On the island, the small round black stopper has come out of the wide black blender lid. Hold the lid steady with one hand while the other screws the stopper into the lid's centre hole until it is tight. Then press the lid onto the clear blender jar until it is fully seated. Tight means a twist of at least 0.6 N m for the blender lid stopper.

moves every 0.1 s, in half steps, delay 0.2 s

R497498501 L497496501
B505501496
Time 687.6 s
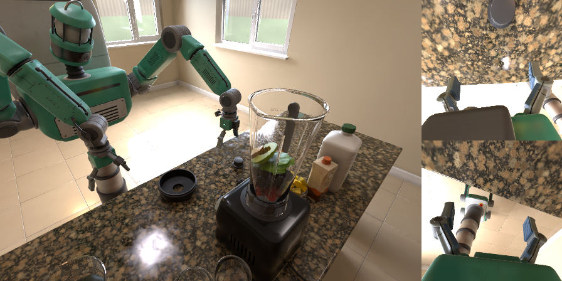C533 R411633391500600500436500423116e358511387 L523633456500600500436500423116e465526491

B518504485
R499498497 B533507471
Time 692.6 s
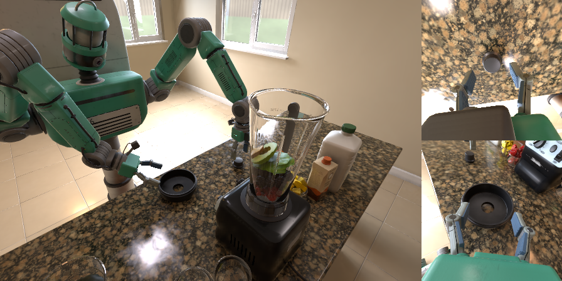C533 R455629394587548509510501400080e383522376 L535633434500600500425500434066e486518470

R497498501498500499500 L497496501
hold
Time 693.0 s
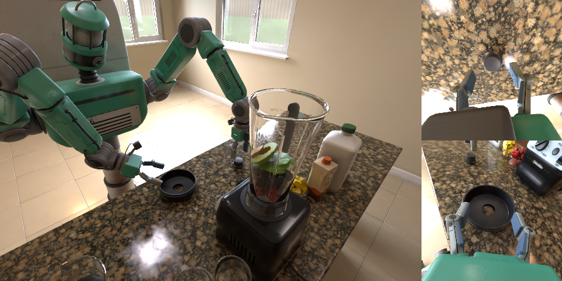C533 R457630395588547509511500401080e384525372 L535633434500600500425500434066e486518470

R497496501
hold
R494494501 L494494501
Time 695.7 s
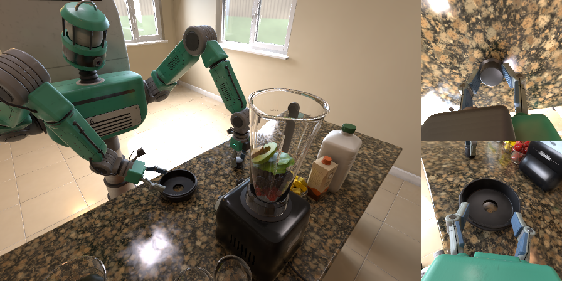C533 R458637395588547509510500401080e388532369 L534645434500600500424500435040e491524467

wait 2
L498474499
L497448498
L485424493
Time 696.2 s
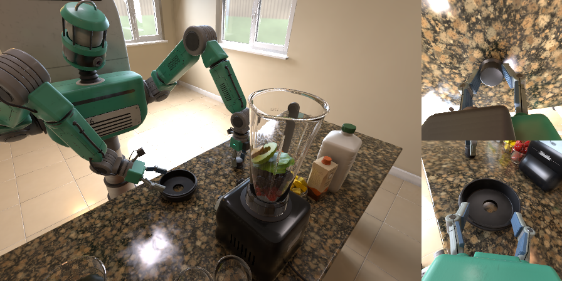C533 R458637395588547509510500401080e388532369 L534645434500600500424500435040e491524467

L469416485
L444434469
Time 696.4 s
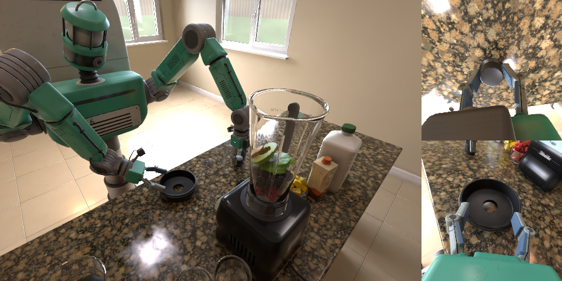C533 R458637395588547509510500401080e388532369 L534640434500600500424500435040e489522468

L422464456
L410486448
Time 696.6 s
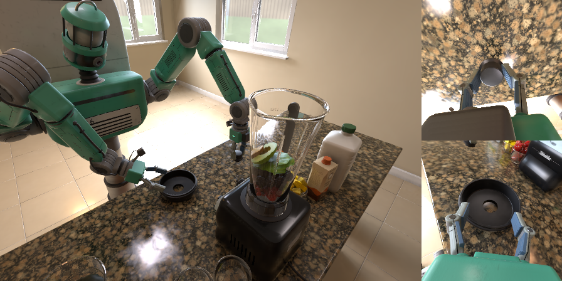C533 R458637395588547509510500401080e389532369 L532632432500600499424500434040e484517470

L408494447
L410496448
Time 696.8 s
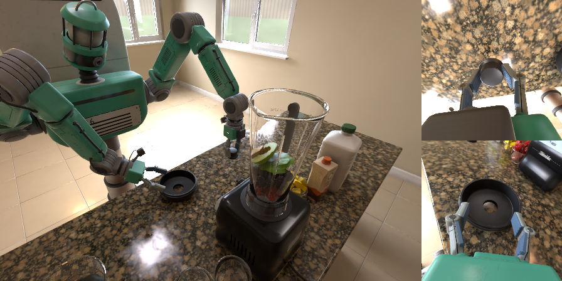C533 R458637395588547509510500401080e389532369 L524628428500600500424500435040e478513468

L410498448
L410498448
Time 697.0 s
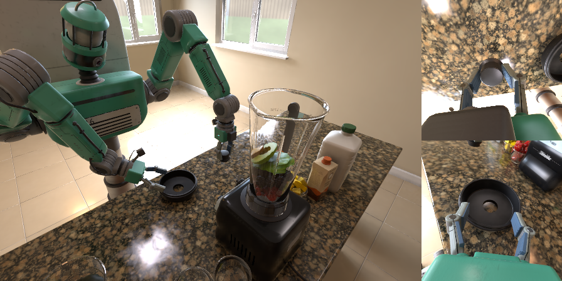C533 R458637395588547509510500401080e389532369 L515627422501600500424500435040e472512464

L408496447
L407496449
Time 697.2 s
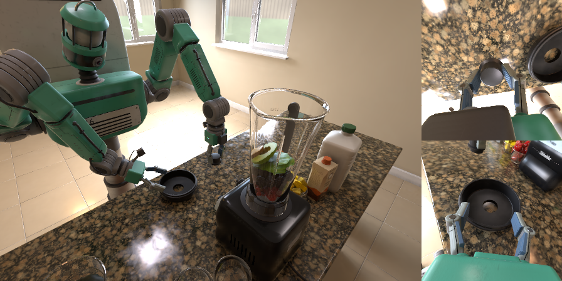C533 R458637395588547509510500401080e389532369 L506628417500600500424500435040e466511461

L409498450
L409502450e459508472
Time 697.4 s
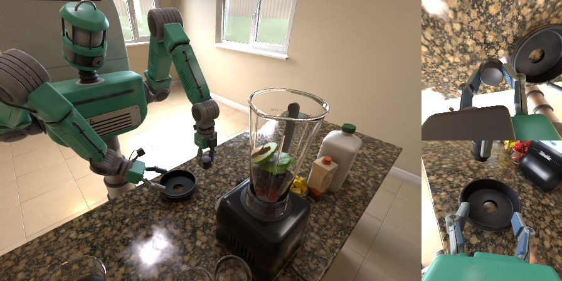C533 R458637395588547509510500401080e389532369 L496627411501600500424500435040e460511457

L413508450e481510478
L428528460e501520472
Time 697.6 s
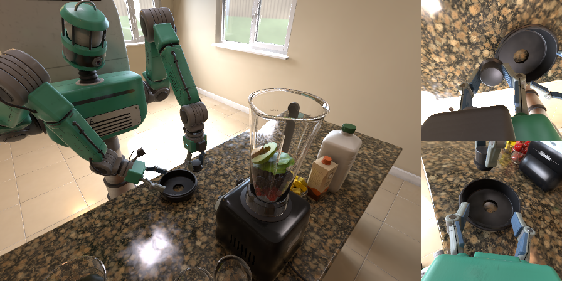C533 R458637395588547509510500401080e389532369 L487628406501600500424501435040e453511454

L448550470e515530465
L472554485e526534467
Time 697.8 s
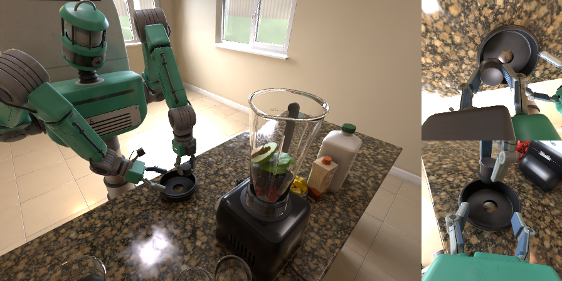C533 R458637395588547509510500401080e389532369 L478629401501600500424501435040e450512452

L489546495e526528474
L497524501
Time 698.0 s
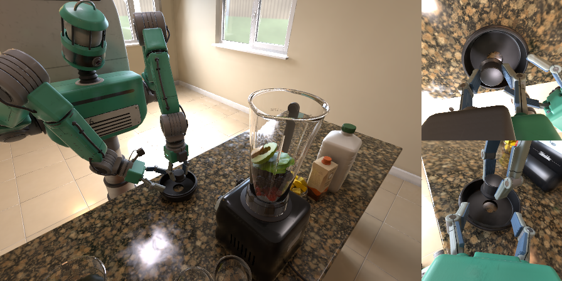C533 R458637395588547509510500401080e389532369 L472634397500600500424501435040e451515448

L499506502
hold
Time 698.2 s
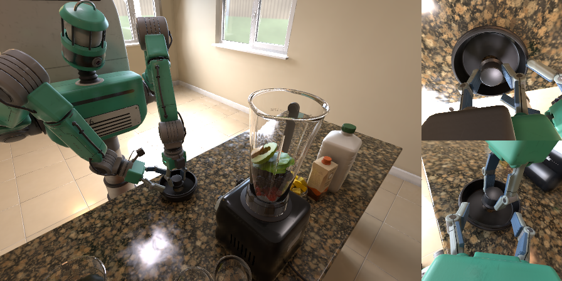C533 R458637395588547509510500401080e389532369 L471639396500600500424500435040e453517446

hold
hold
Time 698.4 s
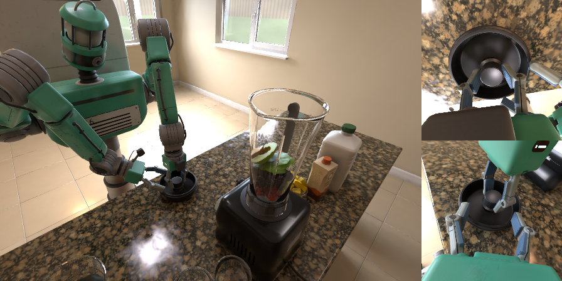C533 R458637395588547509510500401080e389532369 L471640396500600500424500435040e454518445

hold
L499498502
L501498503
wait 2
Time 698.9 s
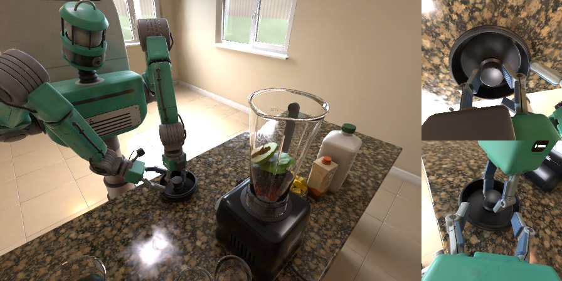C533 R458637395588547509510500401080e389532369 L471640396500600500424500435040e454518445

hold
L501506503
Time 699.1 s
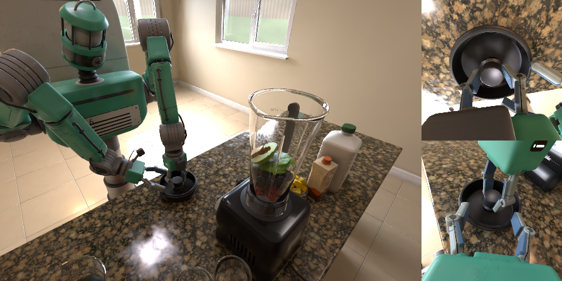C533 R458637395588547509510500401080e389532369 L471640397500600500424500435040e454518445

L502514504
L502516504
L502514501
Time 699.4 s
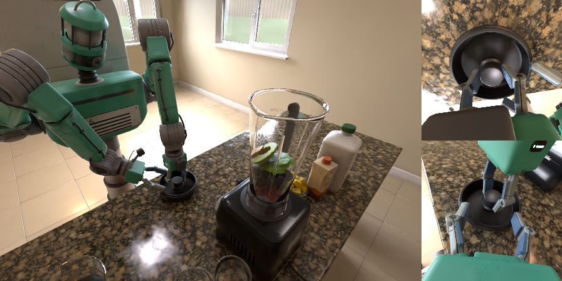C533 R458637395588547509510500401080e389532369 L471641397500600500424500435040e454518445

L499510502
L499508502
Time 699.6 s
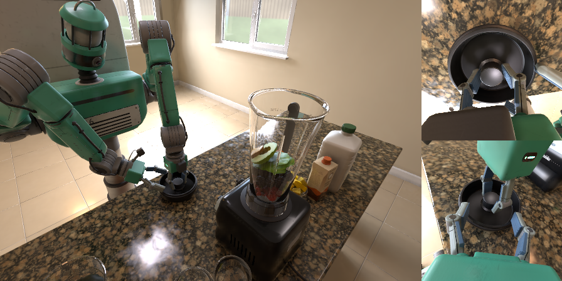C533 R458637395588547509510500401080e389532369 L472643397500600500424500435040e455519444

hold
L499506502
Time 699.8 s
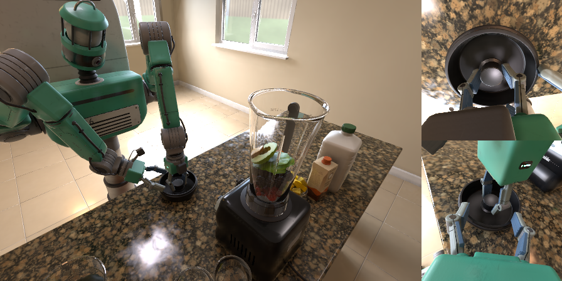C533 R458636395588547509510500401080e389532369 L472644397500600500424500435040e455520443

hold
hold
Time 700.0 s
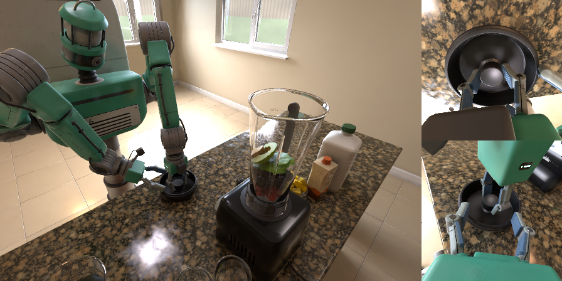C533 R458636395588546509510500401080e389532369 L472644397500600500424500435040e455520443

R499508502 L499506502500524500500
R499512502 L499506502500554500500
R499516502 L499506502499582502500
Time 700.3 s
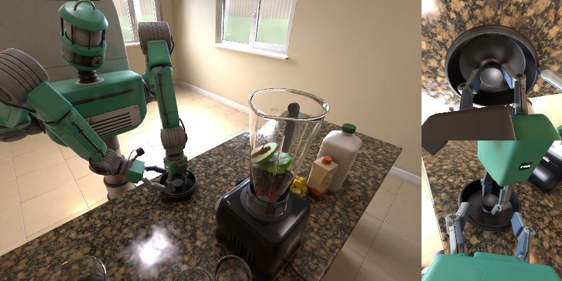C533 R458636395588546509510500401080e389532369 L472644397501600500424500436040e455520443

R499520502 L499506502499600502500
R499522502 L501506503500610500500
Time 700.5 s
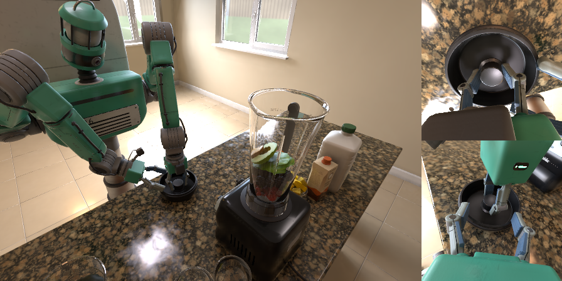C533 R458636395589546509510500401080e389532369 L472644397501600500411500455040e457520444

L501506503500612500500
L501506503502606501500
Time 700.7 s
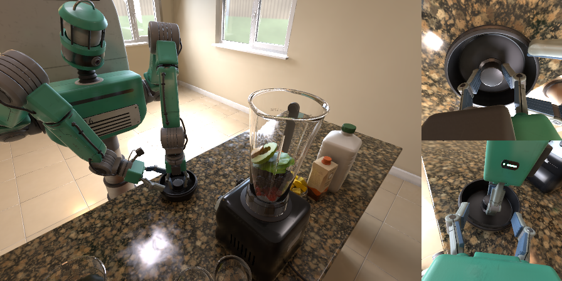C533 R458636395589545509510500401080e389533369 L471644397500600500400500491040e462521445

L501504503502596501500
L501504503500584500500
